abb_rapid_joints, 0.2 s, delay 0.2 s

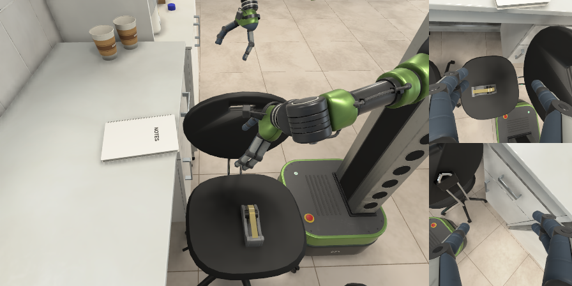R joints 19 7 82 35 -109 10, 538 -248 948, 47 30 -83, 77 -60 22, 109, tips 0 -64 146, 12 62 147, -12 62 147. L joints 20 2 84 53 -89 48, 542 249 937, 47 -17 -87, -17 -98 10, 110, tips 0 64 146, 12 -63 147, -12 -63 147. Torso joints 816. Camera 641 719 1463, -3 -67 -74, -100 3 0
T_ROB_R: MoveAbsJ [18.6,7.2,82.4,34.6,-108.5,10.0], vmax, fine, tool0;
T_ROB_R: g_MoveTo 108.9;
T_ROB_R: Set_thumb [0.0,-63.8,145.9];
T_ROB_R: Set_index [11.5,62.2,147.1];
T_ROB_R: Set_middle [-11.5,62.2,147.1];
T_ROB_L: MoveAbsJ [20.3,2.1,84.3,53.1,-89.5,47.8], vmax, fine, tool0;
T_ROB_L: g_MoveTo 109.6;
T_ROB_L: Set_thumb [0.0,64.1,145.8];
T_ROB_L: Set_index [11.5,-62.6,146.9];
T_ROB_L: Set_middle [-11.5,-62.6,146.9];
Set_torso [816.0];

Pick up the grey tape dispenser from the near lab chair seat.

T_ROB_R: MoveAbsJ [15.3,-6.4,97.0,43.1,-98.9,13.9], vmax, fine, tool0;
T_ROB_R: g_MoveTo 82.8;
T_ROB_R: Set_thumb [0.0,-43.9,146.6];
T_ROB_R: Set_index [11.5,45.3,147.7];
T_ROB_R: Set_middle [-11.5,45.3,147.7];
T_ROB_L: MoveAbsJ [21.9,-4.2,84.1,59.5,-72.9,46.5], vmax, fine, tool0;
T_ROB_L: g_MoveTo 84.0;
T_ROB_L: Set_thumb [0.0,44.0,146.9];
T_ROB_L: Set_index [11.5,-46.5,147.9];
T_ROB_L: Set_middle [-11.5,-46.5,147.9];
